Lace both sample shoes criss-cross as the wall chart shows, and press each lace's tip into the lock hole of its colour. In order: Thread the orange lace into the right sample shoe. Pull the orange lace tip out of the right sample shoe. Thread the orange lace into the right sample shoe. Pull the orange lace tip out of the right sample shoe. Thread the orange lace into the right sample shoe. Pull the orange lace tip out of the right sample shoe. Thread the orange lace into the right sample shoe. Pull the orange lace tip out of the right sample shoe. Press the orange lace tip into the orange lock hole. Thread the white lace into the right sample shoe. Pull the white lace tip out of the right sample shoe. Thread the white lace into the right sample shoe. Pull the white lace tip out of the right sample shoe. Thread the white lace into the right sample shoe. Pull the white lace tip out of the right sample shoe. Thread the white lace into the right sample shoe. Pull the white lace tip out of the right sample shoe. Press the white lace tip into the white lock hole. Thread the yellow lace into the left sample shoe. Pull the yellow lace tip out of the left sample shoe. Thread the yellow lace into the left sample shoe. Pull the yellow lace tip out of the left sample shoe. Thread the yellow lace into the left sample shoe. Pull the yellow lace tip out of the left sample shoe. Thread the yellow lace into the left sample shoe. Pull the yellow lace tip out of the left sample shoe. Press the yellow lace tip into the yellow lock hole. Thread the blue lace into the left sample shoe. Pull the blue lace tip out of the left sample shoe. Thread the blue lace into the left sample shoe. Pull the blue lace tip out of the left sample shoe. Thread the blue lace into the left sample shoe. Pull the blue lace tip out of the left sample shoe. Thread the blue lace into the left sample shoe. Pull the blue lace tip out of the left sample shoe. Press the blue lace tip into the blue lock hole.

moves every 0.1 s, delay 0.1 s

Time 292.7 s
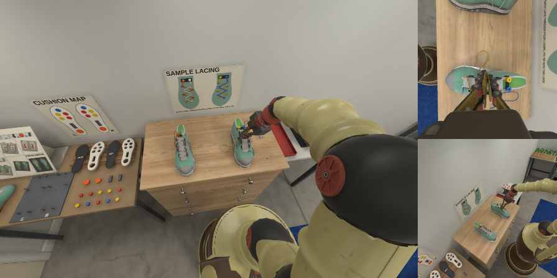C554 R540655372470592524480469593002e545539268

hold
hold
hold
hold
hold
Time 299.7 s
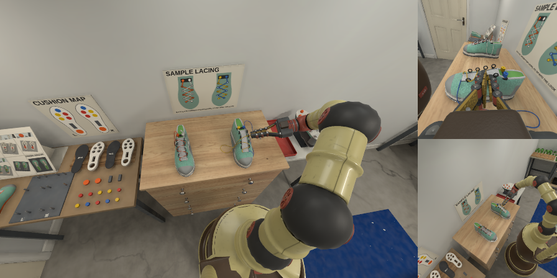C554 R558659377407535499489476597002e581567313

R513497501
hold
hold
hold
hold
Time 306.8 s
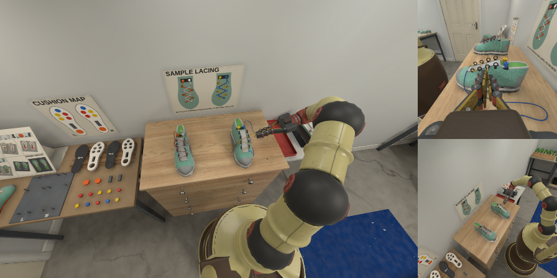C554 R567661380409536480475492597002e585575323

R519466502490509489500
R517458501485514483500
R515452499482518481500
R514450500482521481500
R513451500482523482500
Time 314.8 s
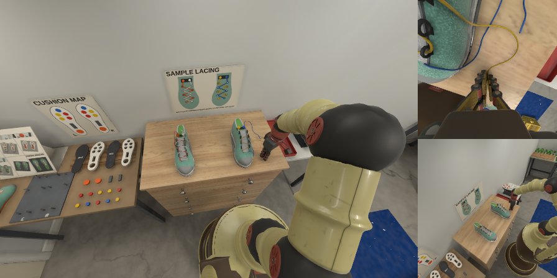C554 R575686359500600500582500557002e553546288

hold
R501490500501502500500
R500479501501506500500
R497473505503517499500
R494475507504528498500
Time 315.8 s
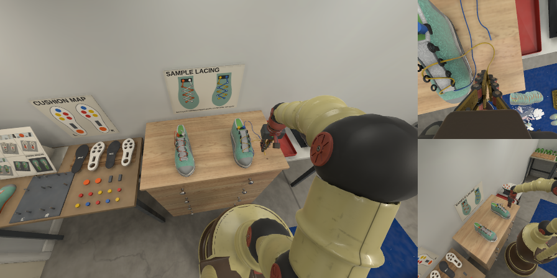C554 R570668366508599510599494486002e547540276

R492480510508536502500
R492482510509536503500
R492482510509535503500
R492483510509535503500
R492483511510535504500
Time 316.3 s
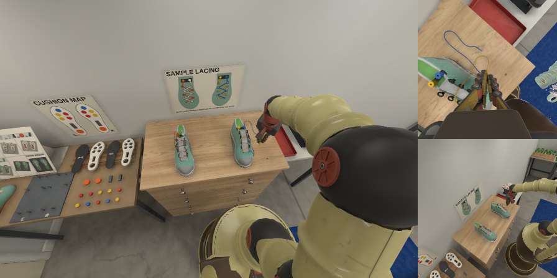C554 R565659371513597519571504430002e545538270

R492484511511535505500
R492485510511535505500
R492485510511535506500
R491485510511533506500
R486491510509527505500
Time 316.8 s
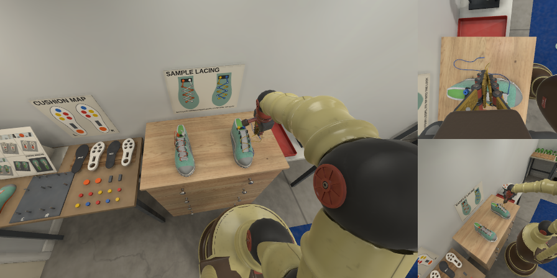C554 R560651376519594527517524405002e543538265

R481498510507519504500
R478504509504510503500
R480505507
R487505503
R494503501500500500500
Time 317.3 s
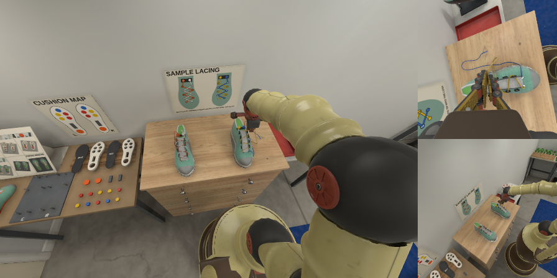C554 R550652380521593530499531405002e543540268

hold
hold
R501499499
hold
hold
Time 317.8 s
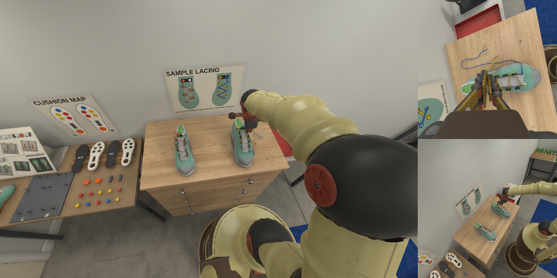C554 R550653381521593530499531405002e542540268

hold
hold
hold
hold
hold
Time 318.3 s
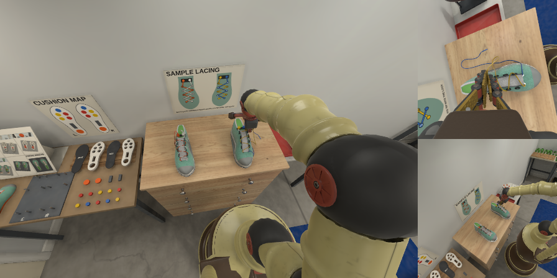C554 R550653381521593530499531405002e542540268

hold
hold
hold
hold
hold
hold
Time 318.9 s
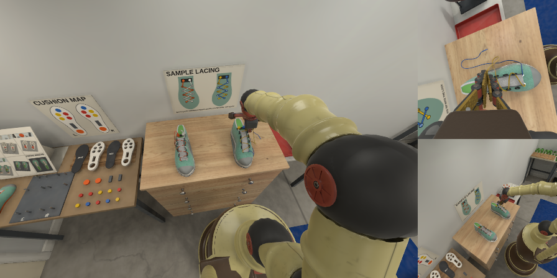C554 R550653381521593530499531405002e542540268

hold
hold
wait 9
R501500499
R500502499
R499503498
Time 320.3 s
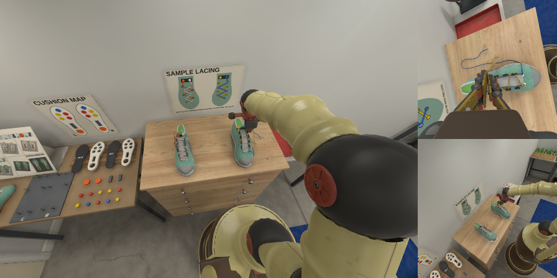C554 R549653380521593530499531405002e542540269

R499503499
R498501499
R497500500
R497500499
R497500499
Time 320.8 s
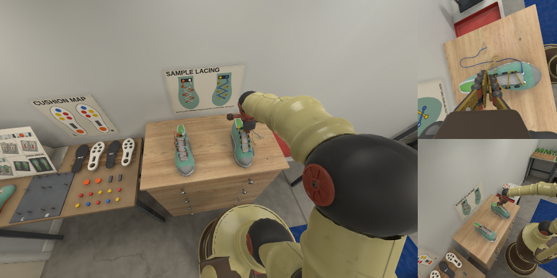C554 R548654380522593530499531405002e542540269

R496501499
R496500500
R496501500
R496500500
R497501499
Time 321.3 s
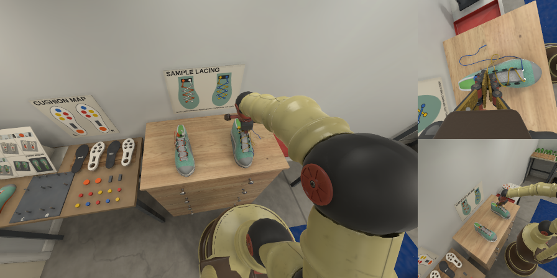C554 R545655380522593530499531405002e542540269

R497500499
R497500499
hold
hold
hold
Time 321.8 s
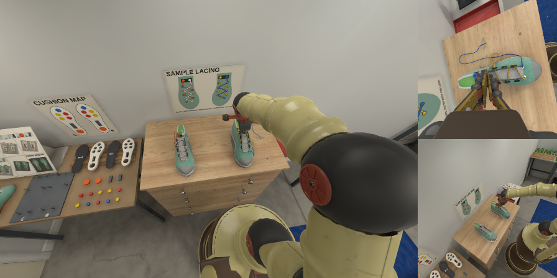C554 R543655380522593530499531405002e542541270

hold
hold
hold
hold
hold
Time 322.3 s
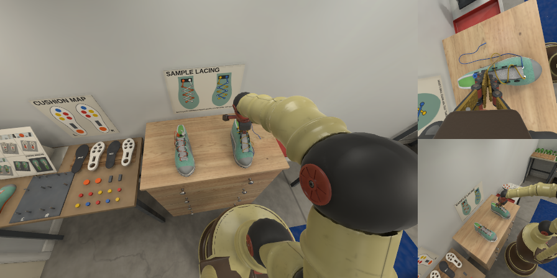C554 R543655380522593530499531405002e542541270

hold
hold
hold
hold
R501499499500500501514
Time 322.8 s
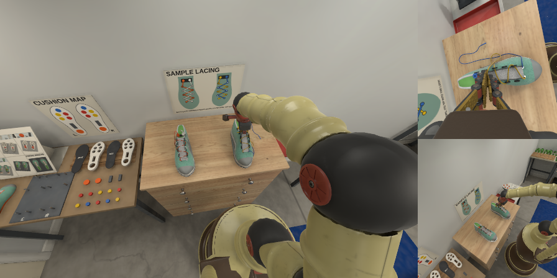C554 R543655380522593530499531405002e542541270

R501499499500500501510
hold
hold
hold
hold
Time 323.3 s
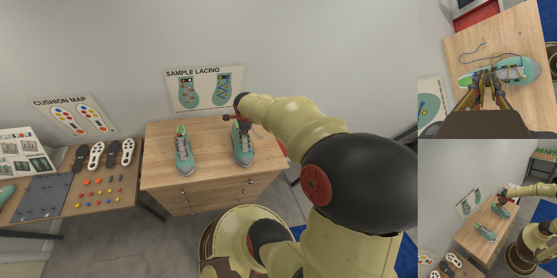C554 R543655380521593530499531405013e542541269

hold
R499494498500500497500
R495486495500500493500
R490484495500499484500
R486490497499499473500
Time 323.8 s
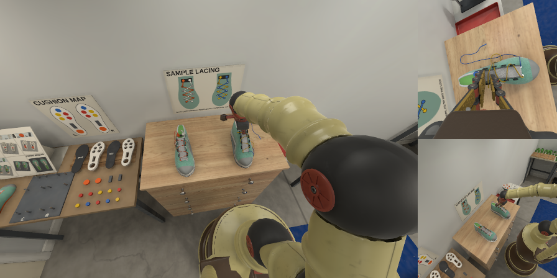C554 R541651379531590530502531405013e541540268

R485497501499499468500
R486500503499499470500
R491500502500500479500
R496500500500500489500
R500499498500500496500
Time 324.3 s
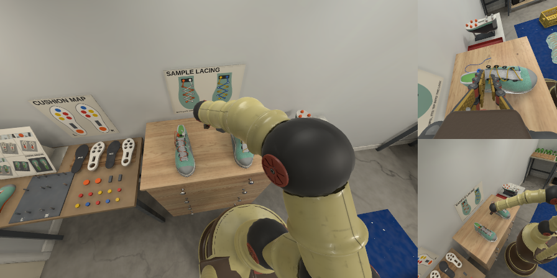C554 R535651379565570529515526405013e532545280

hold
R501500499
hold
hold
hold
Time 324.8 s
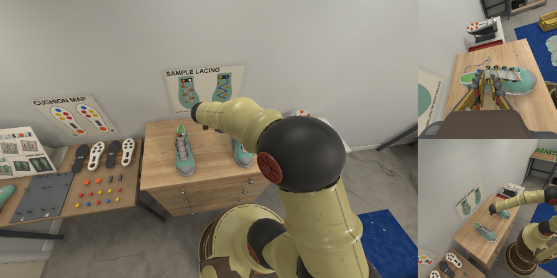C554 R535651379566570529515526405013e531546281

hold
hold
hold
R499502500500504495500
R497506500500508490500
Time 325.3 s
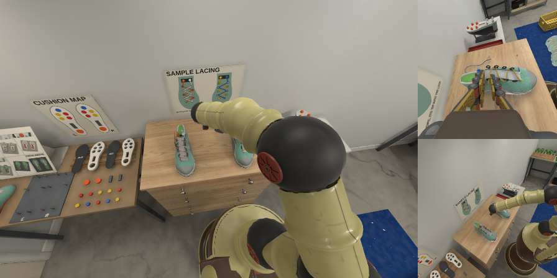C554 R534651379567568528514526404013e529547283

R495509501500509487500
R495509501500509486500
R498508501501509487500
R500508500501508488500
R503506499501505492500
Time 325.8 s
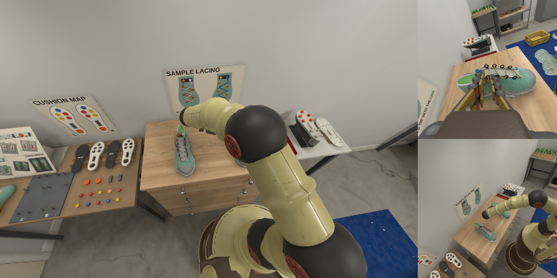C554 R532656380584551516504524403013e518556298

R506505499
R509502500
R509502500
R505501500
hold
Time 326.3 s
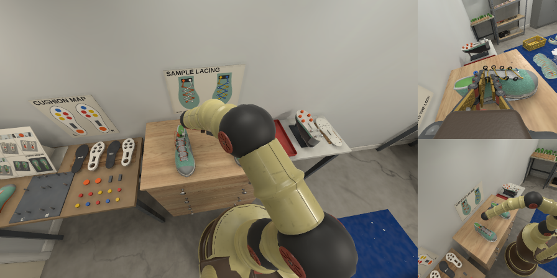C554 R534657380586548515503525403013e518558301

hold
hold
R502499499500500500488
hold
R501499499
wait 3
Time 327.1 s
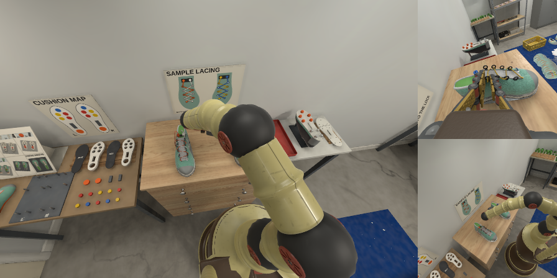C554 R534658380586548515503524403008e518558301

hold
hold
hold
R500497500
R498496500
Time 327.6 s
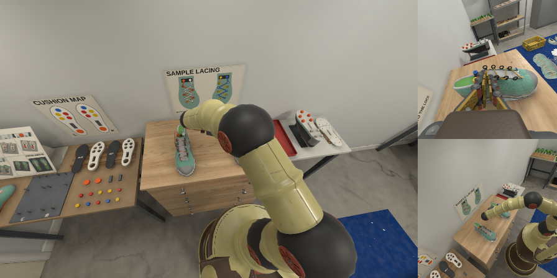C554 R534658380586548515503524403003e517558301

R494496499
R490496498
R486496498
R484496498
R490498498
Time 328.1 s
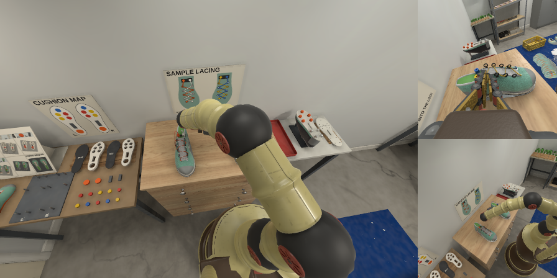C554 R529656380586548515503525403003e515558300

hold
R502498499
hold
R501499499
hold
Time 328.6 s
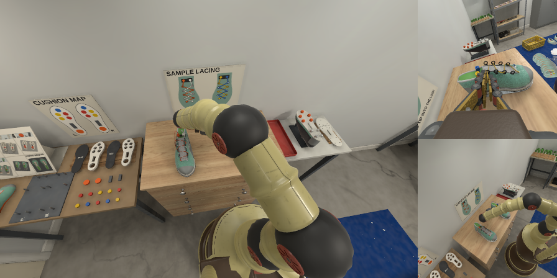C554 R527656380586548515503525403003e515558301

hold
R501499499
hold
hold
R492490500498495506500
R482479500496489511500
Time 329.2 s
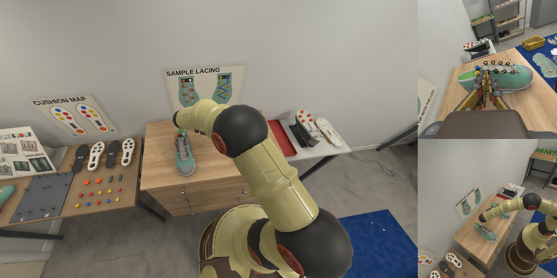C554 R527656379586548515504524403003e515557299

R476467499491483514500e517475467
R478463497486480513500e519476466
R483460497482477509500
R488459498480475505500
R491460497479473503500
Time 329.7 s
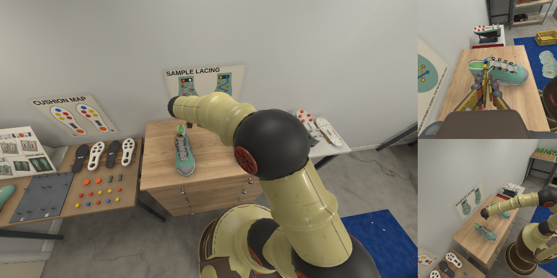C554 R516639379567569528534506406003e526544282

R492459496480473502500
R492459495482472501500
R492459495483471501500
R492459495484470501500
R492459496485470501500
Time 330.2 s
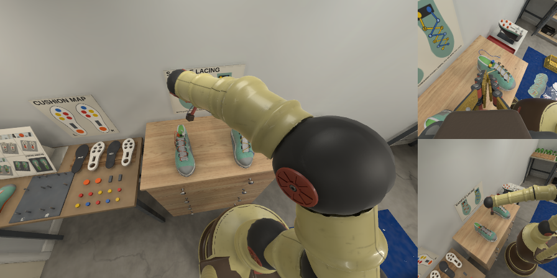C554 R511618377549581533575480437003e535535270

R492460496487469500500
R492460496489468500500
R492460496490468499500
R493461499491469499500
R494473509494477499500
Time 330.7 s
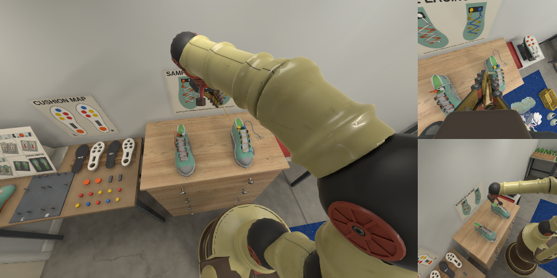C554 R506598376530588537595471491003e541531261

R495486521497486500500
R496498529499494500500
R498505529
R502517519500499502500
R506529507500499505500
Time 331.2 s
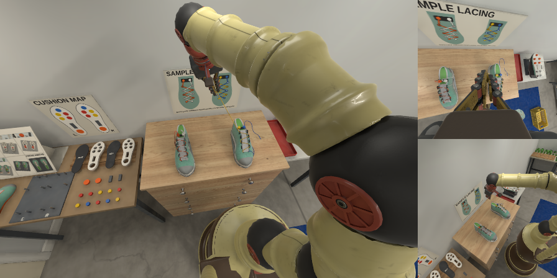C554 R503595386523590537595471510003e537531269

R511544494500499508500
R514553487500499509500
R515560484499498510500
R514562484498498510500
R514563482498498509500
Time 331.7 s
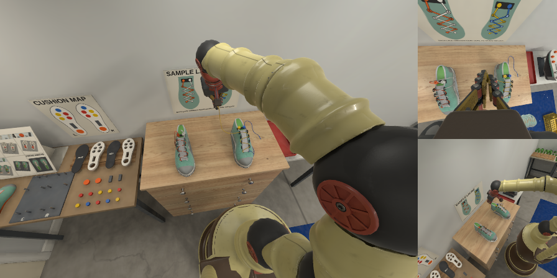C554 R508620384509593537598485513003e541533264

R514561480498499508500
R514558476499499507500
R514554474499499506500
R514550471500499504500
R514546469500500503500
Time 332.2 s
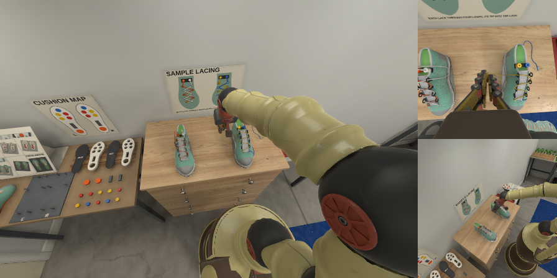C554 R514651373496594535599498516003e542537261

R514544467
R513542466499500501500
R513542466
R513539467
R511532469
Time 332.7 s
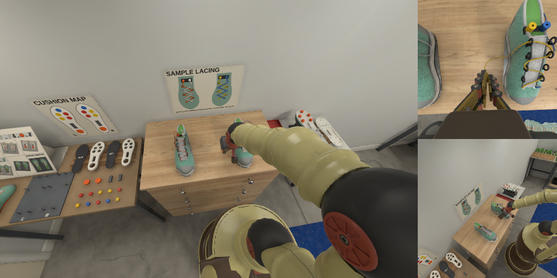C554 R520674357494594534599500516003e543540257

R509523472
R507514474
R506508477499500500514
R504503485499500500512
hold
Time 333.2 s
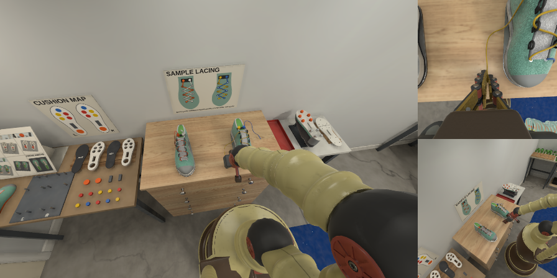C554 R523683344494594535599500516003e545542251

hold
hold
hold
hold
hold
